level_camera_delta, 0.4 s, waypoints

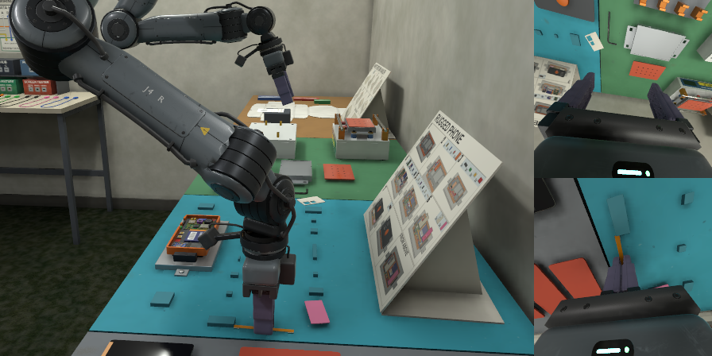R -2 445 645, 0 100 0, 13 -1 99, 5. L 56 201 1327, 34 94 -2, 7 0 100, 94. Base. Camera 458, 0 31 95, 100 -1 0

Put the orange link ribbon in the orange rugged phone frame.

R500498500500500500501 L500500500500500500500 B500500500
